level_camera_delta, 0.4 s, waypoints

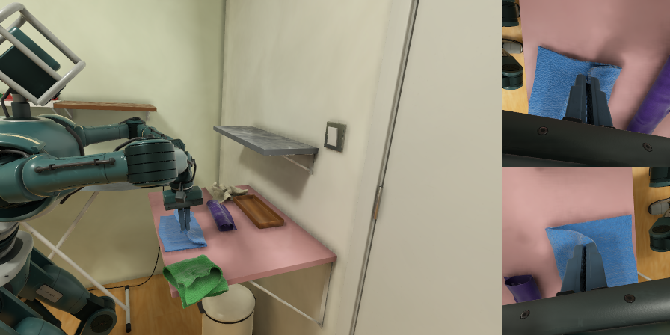R -179 417 810, 7 100 3, -91 8 -40, 3. L -251 421 1021, 7 100 3, 94 -8 34, 4. Base. Camera 490, 2 26 97, 100 -7 0

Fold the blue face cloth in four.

R471534488498502504497 L476531490499504504499
